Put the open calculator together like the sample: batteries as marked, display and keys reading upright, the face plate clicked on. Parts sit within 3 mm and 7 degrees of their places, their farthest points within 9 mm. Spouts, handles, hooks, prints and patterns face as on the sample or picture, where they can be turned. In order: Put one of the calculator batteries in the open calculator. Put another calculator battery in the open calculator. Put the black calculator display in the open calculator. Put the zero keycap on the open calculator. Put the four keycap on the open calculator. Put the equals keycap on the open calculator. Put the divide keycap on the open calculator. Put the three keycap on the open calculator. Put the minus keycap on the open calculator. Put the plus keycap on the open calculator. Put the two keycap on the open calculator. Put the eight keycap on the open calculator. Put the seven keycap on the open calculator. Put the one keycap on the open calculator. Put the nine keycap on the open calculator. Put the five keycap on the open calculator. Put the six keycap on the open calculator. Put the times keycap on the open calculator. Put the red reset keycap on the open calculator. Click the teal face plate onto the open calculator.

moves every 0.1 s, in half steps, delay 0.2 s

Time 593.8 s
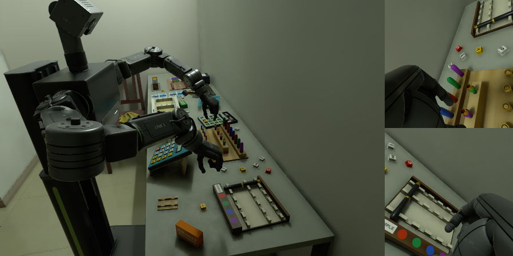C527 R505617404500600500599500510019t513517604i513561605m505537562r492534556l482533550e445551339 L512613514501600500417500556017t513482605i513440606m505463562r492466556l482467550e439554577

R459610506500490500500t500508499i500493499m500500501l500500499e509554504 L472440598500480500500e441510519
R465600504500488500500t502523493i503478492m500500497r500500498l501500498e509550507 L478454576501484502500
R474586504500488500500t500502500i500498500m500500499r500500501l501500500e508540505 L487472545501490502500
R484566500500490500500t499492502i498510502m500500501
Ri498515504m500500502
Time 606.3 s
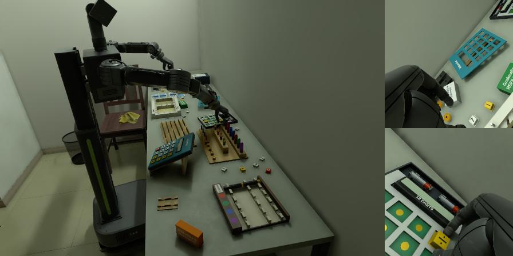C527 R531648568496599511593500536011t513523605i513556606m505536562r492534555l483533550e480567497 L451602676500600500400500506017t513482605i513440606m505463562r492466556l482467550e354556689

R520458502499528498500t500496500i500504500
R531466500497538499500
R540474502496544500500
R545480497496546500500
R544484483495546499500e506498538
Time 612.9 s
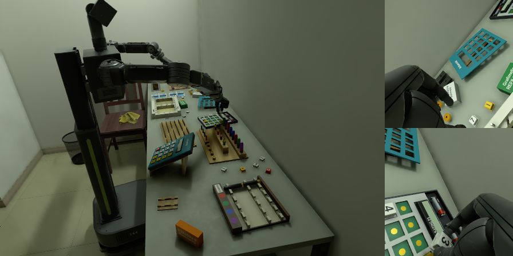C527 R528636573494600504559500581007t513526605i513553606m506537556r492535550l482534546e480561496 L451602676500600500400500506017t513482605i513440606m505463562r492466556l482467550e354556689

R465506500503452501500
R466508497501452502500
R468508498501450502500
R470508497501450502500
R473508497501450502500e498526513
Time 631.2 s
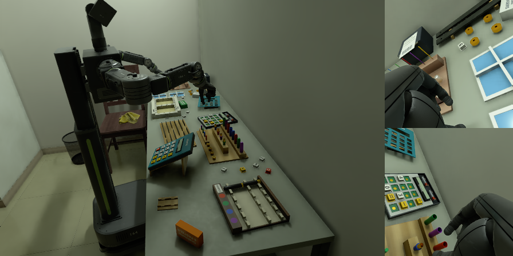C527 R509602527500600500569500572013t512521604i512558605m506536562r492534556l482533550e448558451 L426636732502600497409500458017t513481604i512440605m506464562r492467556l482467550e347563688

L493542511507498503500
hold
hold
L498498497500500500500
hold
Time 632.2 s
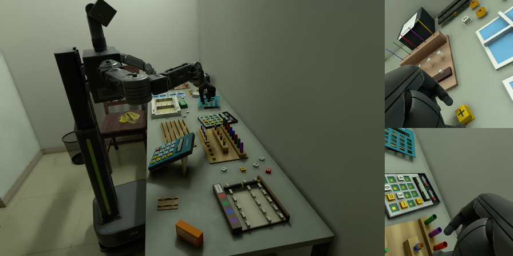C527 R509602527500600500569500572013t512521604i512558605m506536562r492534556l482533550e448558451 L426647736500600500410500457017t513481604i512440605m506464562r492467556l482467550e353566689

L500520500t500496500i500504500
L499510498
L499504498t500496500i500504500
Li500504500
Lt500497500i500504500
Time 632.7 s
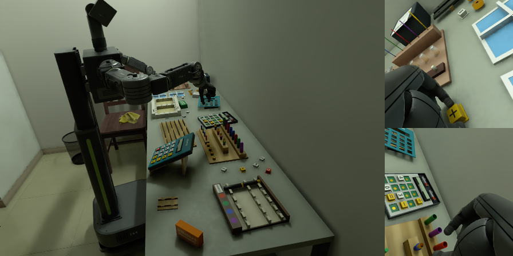C527 R509602527500600500569500572013t512521604i512558605m506536562r492534556l482533550e448558451 L427651737500600500410500457010t513477604i512444605m506464562r492467556l482467550e356568689

Lt500497500i501504500
Lt500501500i500501500
Lt500496499i501505499m500500499r500499499l500500499
L497486490500502500500t500495499m500500497r500500497l501500498
L491466477500506500500t501494499i501506499
L482450450500512500500m500500497l501500498
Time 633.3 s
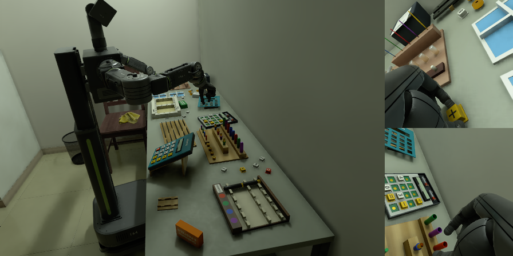C527 R509602527500600500569500572013t512521604i512558605m506536562r492534556l482533550e448558451 L427651737500600500410500457008t513476604i513447605m506463562r492466555l482467550e356568689

L471448420500516500500t501494499m500500497r500500498l500500498
L462452392500522500500r500500498
L458458378500524500500m500500498l500499498
L457460372499524498500
L456462370497524499500r500499499
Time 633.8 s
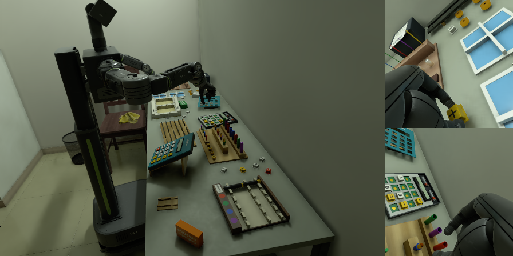C527 R509602527500600500569500572013t512521604i512558605m506536562r492534556l482533550e448558451 L422642723500600501406500466007t513475604i513447606m506463557r492467552l482467546e340561685

L458462371497526499500e426472462
L465464370498526501500e436478463
L486468371498526501500
L517476371498524501500i500506498r500499499
L551484382498524501500
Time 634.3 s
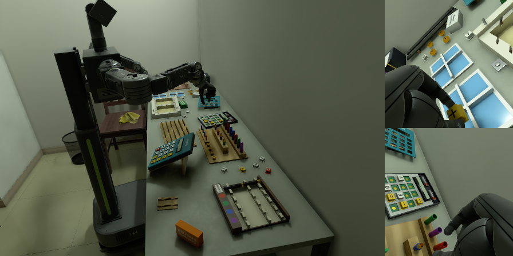C527 R509602527500600500569500572013t512521604i512558605m506536562r492534556l482533550e448558451 L413634697500600501401500484007t513475604i513447606m506463556r492466551l482466545e326555678

L579492395498524501500
L597496405497526499500
L604498413497526499500
L607498413497524499500
L605500414500524500500
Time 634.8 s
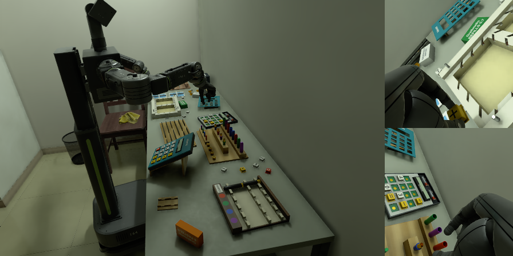C527 R510602527500600500569500572013t512521604i512558605m506536562r492534556l482533550e448558451 L429632672500600501400500504007t513475605i513447605m506463556r492465550l482466545e338560684

L607498413500524500500
L607498413499524498500
L607498413499524498500e635526508
L605500414499524498500
L603500415502524499500
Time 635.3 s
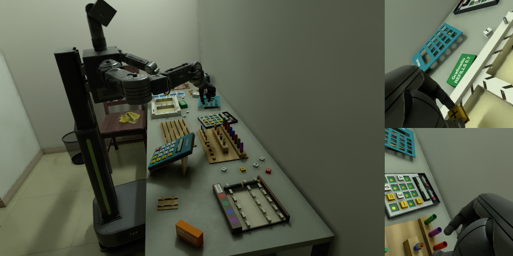C527 R510602527500600500569500572013t512521604i512558605m506536562r492534556l482533550e448558451 L450632655499600500402499520007t513475605i513447605m506463556r492465550l482466545e364567690

L605498414501524497500
L605498414501524497500
L605498414499524498500
L605500414499524498500e625512449
L603500415499524498500e620508440
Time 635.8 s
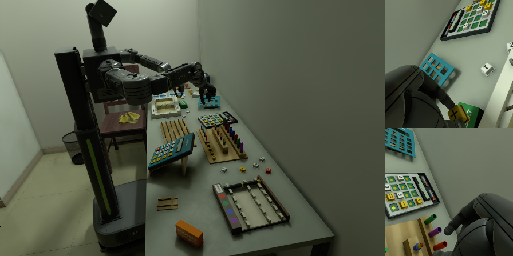C527 R510602527500600500569500572013t512521604i512558605m506536562r492534556l482533550e447558451 L475632635499600501408499538007t513475605i513447605m506463556r492465550l482466545e393572685

L595510421499524498500e608512436
L579528430499524498500e591518437
L554534447499520498500
L528524472
L508510490
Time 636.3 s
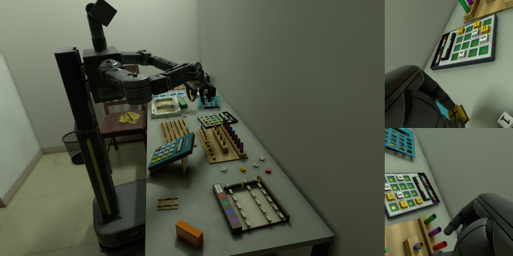C527 R510602527500600500569500572013t512521604i512558605m506536562r492534556l482533550e447558451 L494636619499600500416499554007t513475605i513447605m506463556r492465550l482466545e414574672

hold
hold
hold
hold
hold
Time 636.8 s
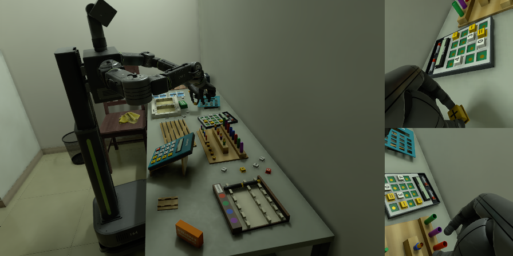C527 R510602527500600500569500572013t512521604i512558605m506536562r492534556l482533550e447558451 L495637617500600500417500556007t513475605i513447605m506463556r492465550l482466545e416575671

L498498504
hold
L498500504
hold
L498500501
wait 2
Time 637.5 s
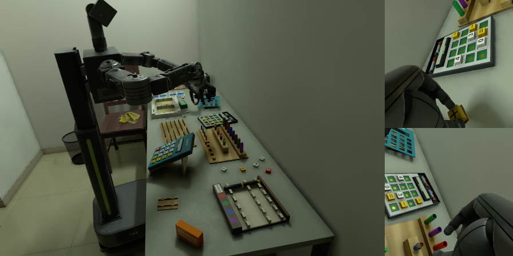C527 R510602527500600500569500572013t512521604i512558605m506536562r492534556l482533550e447558451 L495637618500600500417500556007t513475605i513447605m506463556r492465550l482466545e416575671

B500502496
B500508485
B501516469
B502525454
B502532442
B503536433
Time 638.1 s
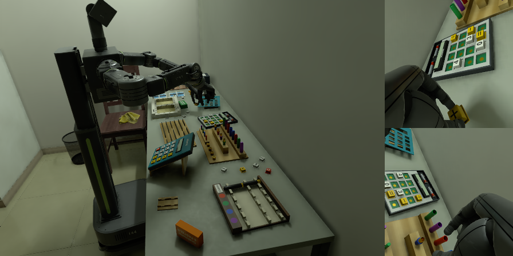C527 R505602521500600500575500567013t512521604i512558605m506536562r492534556l482533550e437558451 L498637613500600500422500562007t513475605i513447605m506463556r492465550l482466545e423575673

B504538428
B504538428
B503536432
B502532441
B502526452
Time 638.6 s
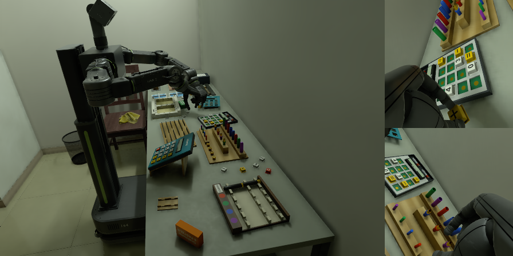C527 R489602509500600500588500548013t512521604i512558605m506536562r492534556l482533550e403558456 L503637600500600500438500578007t513475605i513447605m506463556r492465550l482466545e446575675

B501518467
B500508483
hold
hold
hold
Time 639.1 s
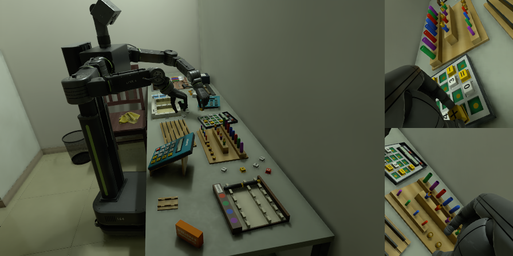C527 R479602504500600500593500536013t512521604i512558605m506536562r492534556l482533550e390558461 L505637593500600500449500586007t513475605i513447605m506463556r492465550l482466545e455575674

hold
hold
L506502478497506502500t500494498
L512504449496512505500
L520508416495518508500
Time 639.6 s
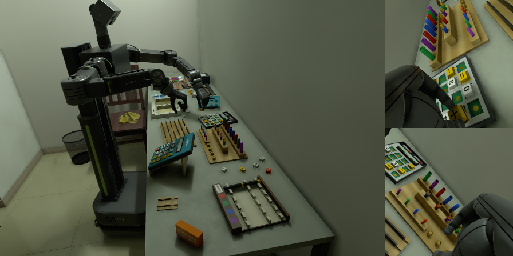C527 R479602503500600500593500536013t512521604i512558605m506536562r492534556l482533550e390558461 L505637592500600500449500586007t513475605i513447605m506463556r492465550l482466545e455575673

L526508399495520508500
L527510393495520508500
L526510399495518508500
L519518419495518508500
L514526441497518507500
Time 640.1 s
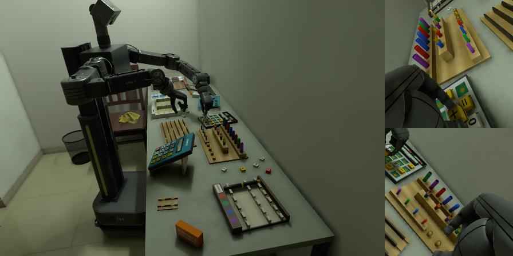C527 R479602503500600500593500536013t512521604i512558605m506536562r492534556l482533550e390558461 L510639573494600497460500592007t513475604i513447605m506463556r492465550l482466545e460581651

L506522466498514504500
hold
hold
hold
hold
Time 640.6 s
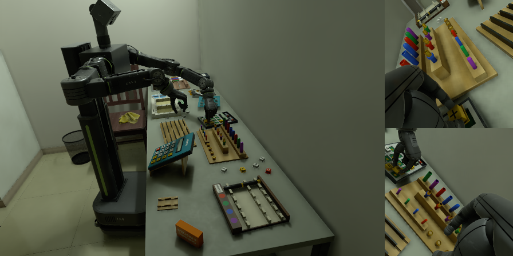C527 R479602503500600500593500536013t512521604i512558605m506536562r492534556l482533550e390558461 L512643563489599497470500595007t513475604i513447605m506463556r492465550l482466545e459584638

hold
hold
hold
L497498502
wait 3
L499508498497502499500
L501518497495502499500
L499524498
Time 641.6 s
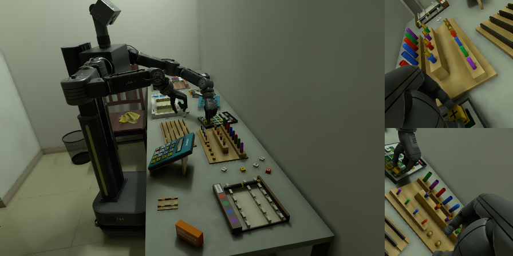C527 R479602503500600500593500536013t512521604i512558605m506536562r492534556l482533550e390558461 L512643563490599496470500595007t513475604i513447605m506463556r492465550l482466545e459584638

L498522501t500495499i501504499
L499516503t500498500i500501500
L501510502t500501500i500499500
Lt500501500i500499500
L499502503t500502500i500498500
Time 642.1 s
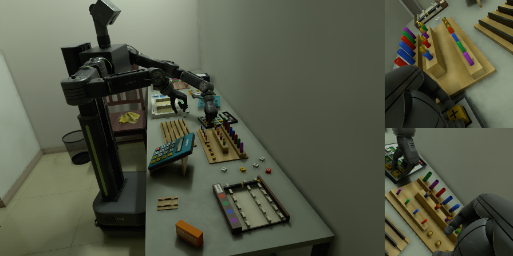C527 R479602503500600500593500536013t512521604i512558605m506536562r492534556l482533550e390558461 L512648562490599494470502595008t513476604i513446606m506463556r492465550l482466545e458587635

Lt500502500i500498500
Lt500502500
Lt500503500
hold
L497492502t500503500
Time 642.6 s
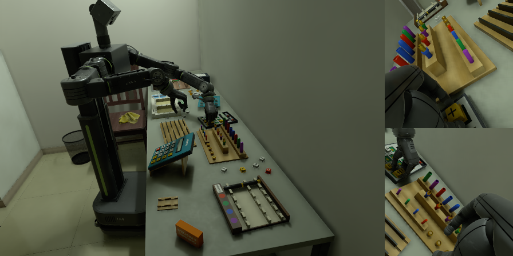C527 R479602503500600500593500536013t512521604i512558605m506536562r492534556l482533550e390558461 L513648562490599494470502595011t513477604i513444606m506463556r492465550l482466545e458587635

L497482502t500503500
L494468506503500493500t500501500i500499500m500500501r500500501l500500501
L486462515509498483500t500499501m500500502r500501502l500501502e514464552
L482466520511498479500r500502503l500501503
L484478516t500499500m500500502r500502503l500501503
Lr500501502l500500502
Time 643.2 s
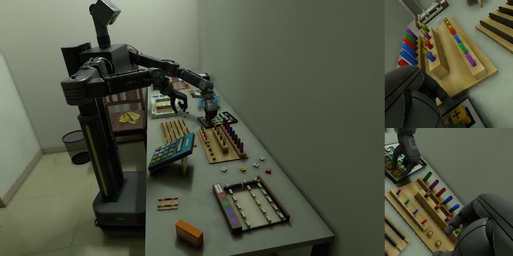C527 R479602503500600500593500536013t512521604i512558605m506536562r492534556l482533550e390558461 L512643564497600498470501595013t513479605i513443606m506463558r492466552l482467547e460583642

Lm499500502r500500502
Ll500500501
Lm500500502
L498500501m500500502r500499501
L504510491
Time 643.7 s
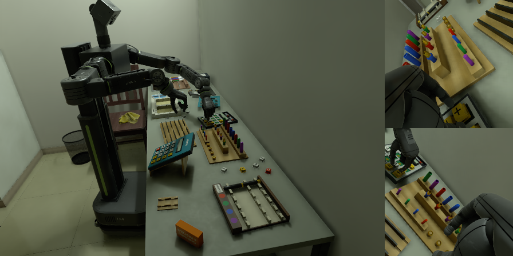C527 R479602503500600500593500536013t512521604i512558605m506536562r492534556l482533550e390558461 L511642565500600500470500595013t513479604i513443606m505464560r492467555l482467550e460581644

L509522480500502500500m500500502
L509528483
L503528489
L499518498
L499510503t500498500i500504500
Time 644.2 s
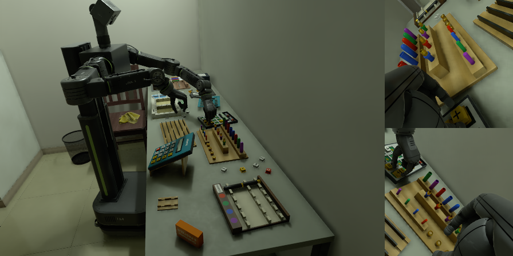C527 R479602503500600500593500536013t512521604i512558605m506536562r492534556l482533550e390558461 L512646562499600500470500596013t513479604i513443606m505464563r492466555l482467550e459584638

L498504504t500496500i500506500
L497502502i500506500
Lt499496500i500506500
Lt500498500i501504499m500500499
Lt500495499i501507498m500500498r500500498l501499498
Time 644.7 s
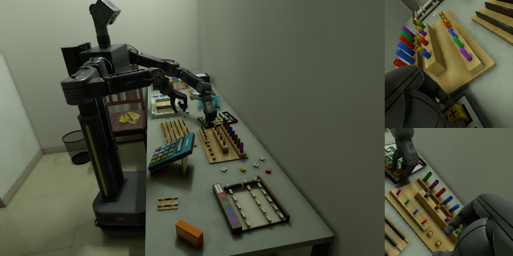C527 R479602503500600500593500536013t512521604i512558605m506536562r492534556l482533550e390558461 L512648562500600500470500596008t513476605i513447606m505464563r492466555l482467550e459585638

Lt501494498m500500497
Lt501491498i501508498r500500497
L498500501m500500497l500500498
Lt501493499r500500498l500500498
hold
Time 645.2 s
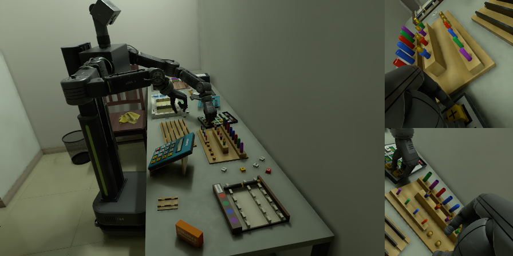C527 R479602503500600500593500536013t512521604i512558605m506536562r492534556l482533550e390558461 L512648562500600500470500596008t513476604i513448606m506464560r492466553l482467547e459585638

Lm500500498r500500498l500499498
hold
L503498501
L503498498t500496499i500503499
L503498498t499500500i500501500m500500501r500500501l500501501
Lt500501500i500499500
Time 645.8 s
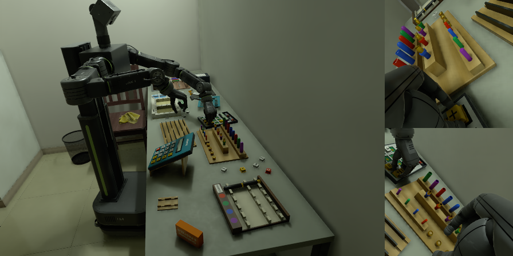C527 R479602503500600500593500536013t512521604i512558605m506536562r492534556l482533550e390558461 L513648562499600500470500596008t513477605i513449606m506463557r492466550l482466545e459585637

Lt500502500i500498500
Lt501502500i500498500
Lt500503500i499497500
Lt500503500i499495500
L498498501t500501500
